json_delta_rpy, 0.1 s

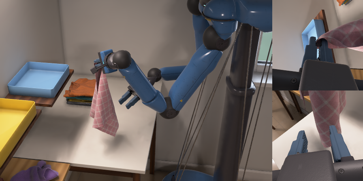R 451 13 196, 70 59 -40, 65 -76 2, 44. L 567 95 465, 48 -76 -44, -23 37 -90, 9. Base. Camera 450 1624 1232, -3 -86 -51, -100 3 0

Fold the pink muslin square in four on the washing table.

{"right": {"position": {"x": -1.9, "y": 3.9, "z": 0.5}, "rotation": {"roll": 0.6, "pitch": -0.9, "yaw": -2.4}}, "left": {"grip": 0.06}}
